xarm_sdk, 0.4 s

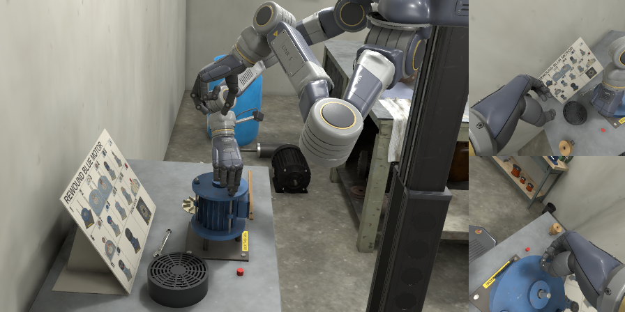R 395 52 207, 0 0 -100, -26 97 0, 0, tips 15 36 125, 17 56 125, 6 44 74, -10 41 66, -22 40 59. L 443 165 472, 2 1 -100, -98 17 -2, 26, tips 15 -27 124, 24 -67 125, 7 -67 125, -10 -40 66, -21 -39 59. Base. Camera 406 1308 898, -1 -90 -43, -100 -2 5
right.set_servo_cartesian([395.1, 51.7, 207.0, 179.9, -0.2, -165.1])
right.set_gripper_position(0)
right.move_thumb(14.7, 36.4, 124.7)
right.move_index(17.2, 56.4, 125.1)
right.move_middle(6.4, 44.0, 73.7)
right.move_ring(-9.9, 41.2, 66.1)
right.move_little(-21.8, 39.9, 59.3)
left.set_servo_cartesian([443.2, 164.9, 471.9, -178.9, 0.5, -99.9])
left.set_gripper_position(228)
left.move_thumb(15.4, -26.6, 124.0)
left.move_index(23.8, -67.2, 125.4)
left.move_middle(6.5, -67.5, 125.4)
left.move_ring(-9.7, -40.4, 65.7)
left.move_little(-21.1, -39.3, 59.3)
base.move(0.0, 0.0, 0.0)

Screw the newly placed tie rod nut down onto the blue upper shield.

right.set_servo_cartesian([395.3, 51.6, 207.0, 180.0, -0.2, -165.2])
right.set_gripper_position(57)
right.move_thumb(17.4, 31.1, 124.8)
right.move_index(15.6, 62.0, 125.3)
right.move_middle(6.4, 43.9, 72.9)
right.move_ring(-9.9, 41.2, 65.8)
right.move_little(-21.6, 39.9, 58.9)
left.set_servo_cartesian([443.1, 164.8, 471.9, -178.8, 0.6, -100.0])
left.set_gripper_position(232)
left.move_index(23.9, -67.2, 124.9)
left.move_middle(6.6, -67.4, 125.3)
left.move_ring(-9.8, -40.4, 65.8)
left.move_little(-20.8, -39.3, 59.3)
base.move(-0.1, -0.1, 0.0)
